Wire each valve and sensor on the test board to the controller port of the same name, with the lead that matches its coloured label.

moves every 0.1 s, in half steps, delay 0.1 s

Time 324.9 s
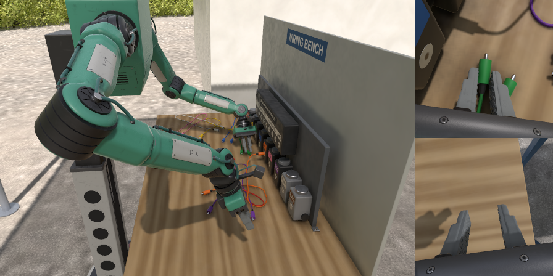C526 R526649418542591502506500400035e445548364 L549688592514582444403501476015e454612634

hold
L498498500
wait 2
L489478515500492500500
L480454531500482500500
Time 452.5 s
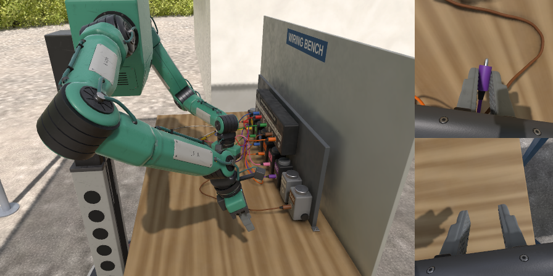C526 R527650418542591503507500400036e446547364 L514668515497600493413501549015e471616600

L512416503490440503500e481512487
L514426503490436501500
L518436503490436501500
L520444503490436499500
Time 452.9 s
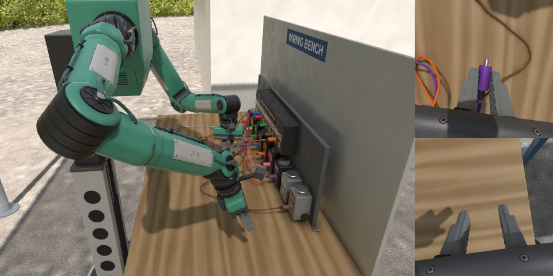C526 R527650418542591503507500400036e446547364 L518651515500599484400501505015e467619599

L522450503490436497500
L524456504490436497500
L528464504490436495500
L530470504490438493500
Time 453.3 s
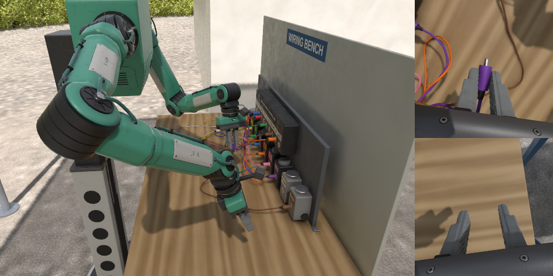C526 R527650418542591503507500400036e446547364 L523640516510597479409500458015e462621594

L532476506493436491500
L534482504493436491500
L536488504493436491500
L538494507495436490500
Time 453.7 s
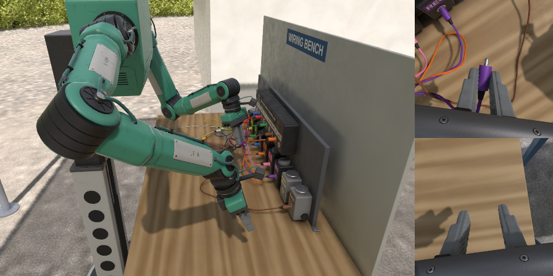C526 R527650418542591503507500400036e446547364 L531636516525595481439500421015e458624587

L540496507497436488500
L540498507497438490500
L546502507497442490500
L554506506499448490500
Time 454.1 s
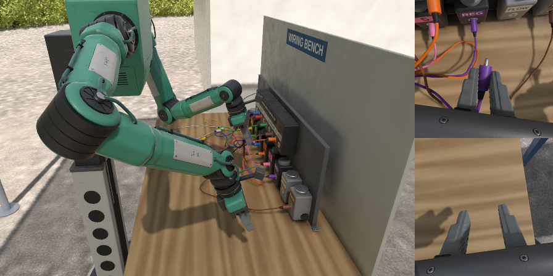C526 R527650418542591503507500400036e446547364 L540636518538592493483500402015e455624577

L560510506501462492500e539484483
L562514508500478496500e552480501
L555516510500490498500e544482503
L544512507
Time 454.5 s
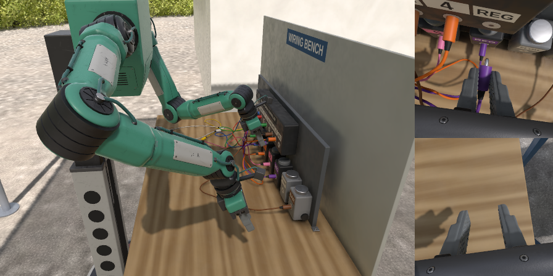C526 R527650417542591503507500400036e446547364 L554639519542591503507500400015e461621573

L522506503
L504500502
hold
L498498502
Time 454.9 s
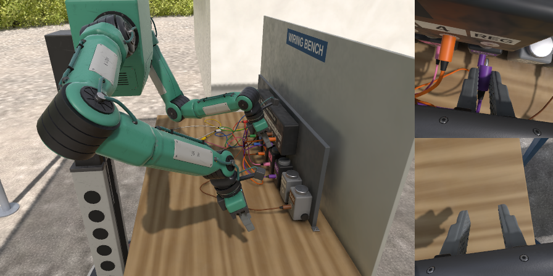C526 R527650418542591503507500400036e446547364 L558640519543590503508500400015e465619572

L500498502
L510500503
L518502503500502502500
L520500501
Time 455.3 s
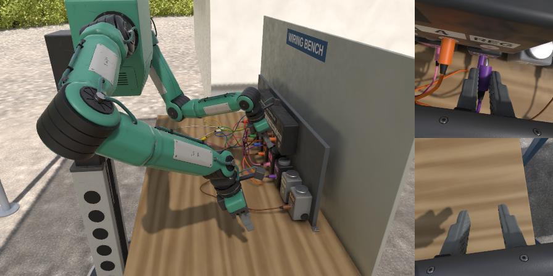C526 R527650418542591503507500400036e446547364 L560641519542591503508500400015e466619572

L516498503
L514498503
L516498503
L528496504
